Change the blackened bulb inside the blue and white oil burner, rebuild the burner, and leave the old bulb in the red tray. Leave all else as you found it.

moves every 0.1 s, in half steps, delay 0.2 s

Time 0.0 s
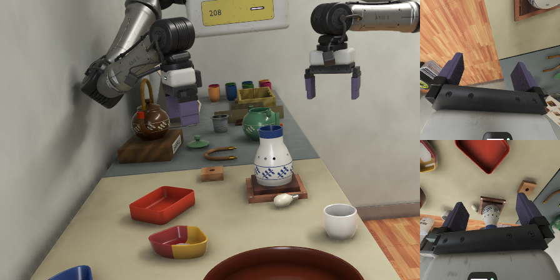C515 R479558508502600499468501595094e426541565 L568559534498600499412499548094e644517566

hold
B504500500
B514500500
B529500501
B543500501
B553500501
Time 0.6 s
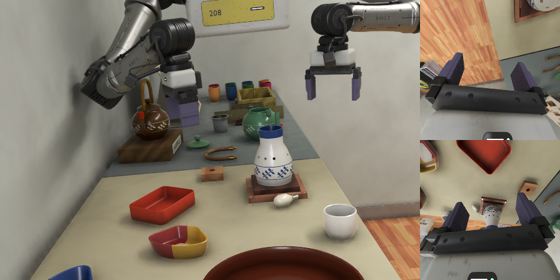C515 R479559507502600500468501595094e426541562 L568560533498600500412499548094e643517564

B559499501
B562499501
B561500501
B556500501
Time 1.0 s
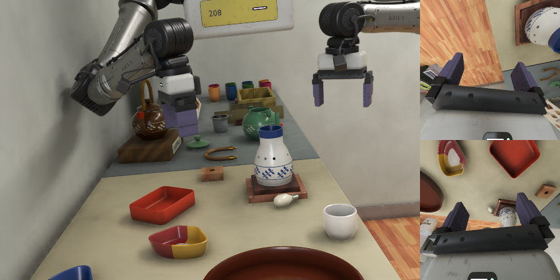C515 R479558482502600499467501594094e425541541 L567559508498600499412499547094e643517543

B548499501
B537499501
B522500501
B508500500
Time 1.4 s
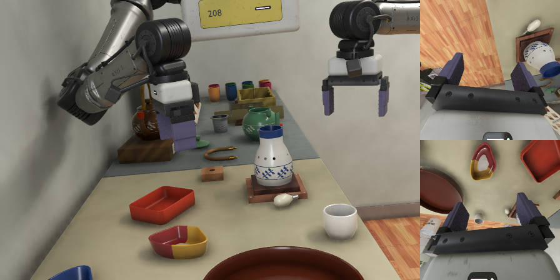C515 R478558458502600499467501594094e425541517 L567559484498600499412499547094e642517520

hold
hold
hold
hold
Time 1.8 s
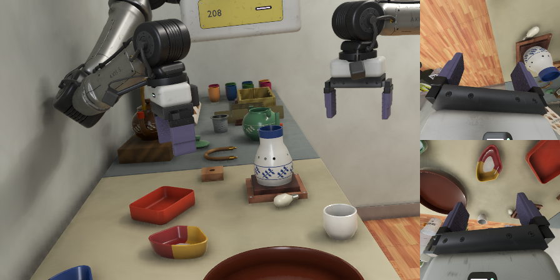C515 R478558455502600500467501594094e425541511 L567559481498600500412499547094e642517514

hold
hold
L486498511497496501500
L470496523493490501500
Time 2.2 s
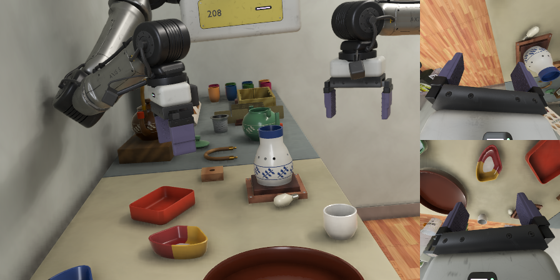C515 R478558455502600499467501594094e425541511 L567559481498600499412499547094e642517514

L448496541487484503500
L435494554485480504500
L425490561485480504500
L422488561485480504500
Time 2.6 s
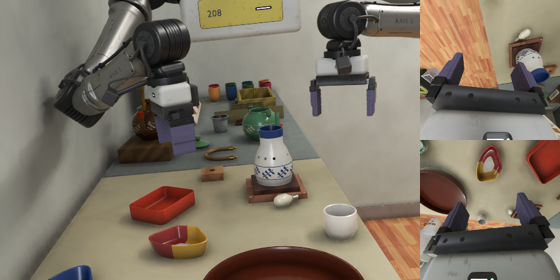C515 R478558455502600499467501594094e425541511 L561559486498600494409500541094e640519513

L421488563485478504500e423522452
L421490563485476504500e413498436
L422490561483476503500e400484427
L426494559482474504500e386484433
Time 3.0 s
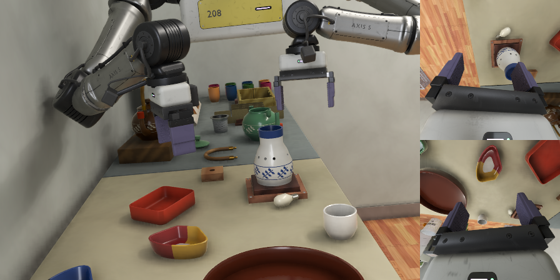C515 R478558455502600499467501594094e425541511 L542556501497598481403502524094e626526506

L440502548482474504500e395490451
L457508537483476503500e412498469
L477508520487480503500e444498483
L490506506492488503500e471494490
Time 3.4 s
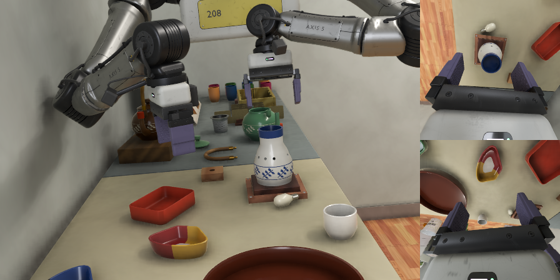C515 R478558455502600499467501594094e425541511 L529555511499595469400501508094e604524492

L498504499495494502500e489488490
L500504500e493484492
Le498490495
hold
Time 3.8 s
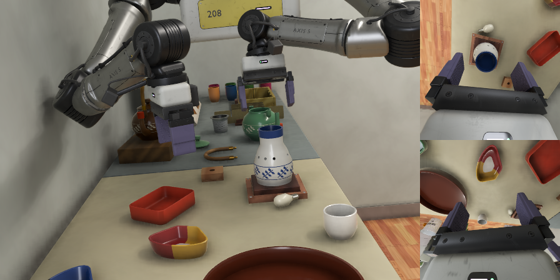C515 R478558455502600499467501594094e425541511 L526557513501592461400500498094e595522489

hold
hold
L504520496500500500486e506490496
L506542492e511478492
L506558492e503474490
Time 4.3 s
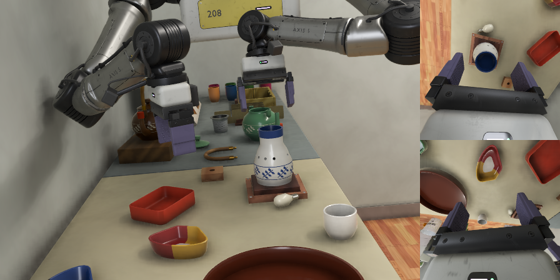C515 R478558455502600499467501594094e425541511 L526557514501592461400500498094e595521489

L504562496e498488495
L502552501
L499534502
L500516500
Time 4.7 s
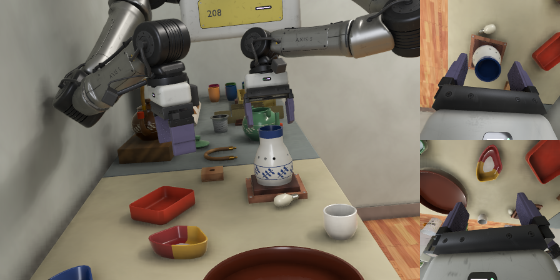C515 R478558455502600499467501594094e425541511 L527566512501592461400500498080e596517487

L501506498
hold
L500500500502500501474
hold
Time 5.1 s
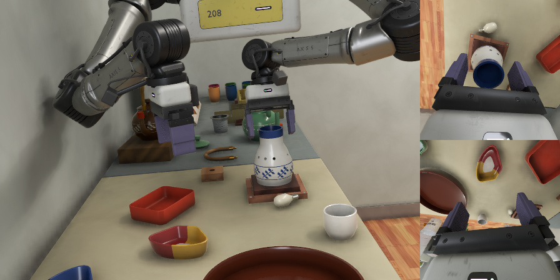C515 R478558455502600499467501594094e425541511 L527573512501592461400500498080e596519488

hold
hold
hold
hold
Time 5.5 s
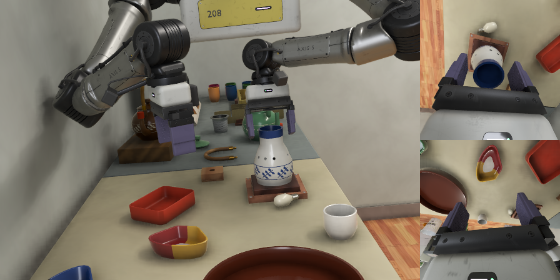C515 R478558455502600499467501594094e425541511 L527573512500592462400500498080e597519488

hold
hold
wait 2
L500484500
L496468498500504500500
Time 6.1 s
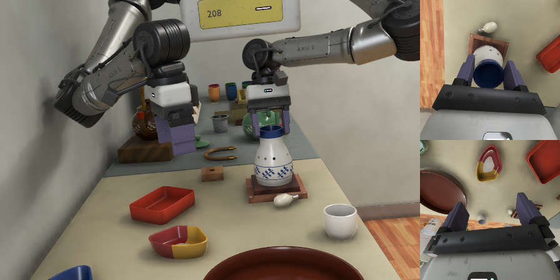C515 R478558455502600499467501594094e425541511 L527573512500592462400499498055e597519488

L478466482500514500500
L457476465498526499500
L435490447500530500500
L423504439500530500500
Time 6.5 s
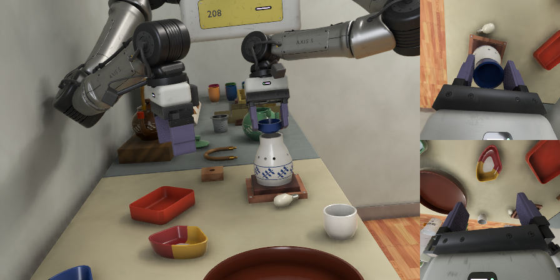C515 R478558455502600499467501594094e425541511 L526568511499592462400500502055e596516486

L421520435500526500500
L422534436500524500500
L427548441500522500500
L433562446500522500500
